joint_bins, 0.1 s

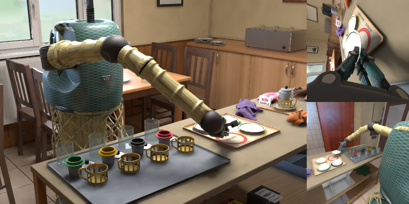R joints 105 -7 27 55 36 -74 -32, 822 237 83, -47 74 -48, 25 -40 -88, 6. Torso joints 619. Base. Camera 1913 -857 669, -80 54 -29, 56 83 -1

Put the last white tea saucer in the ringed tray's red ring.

126 124 129 125 127 129 129 0 128 128 128 128
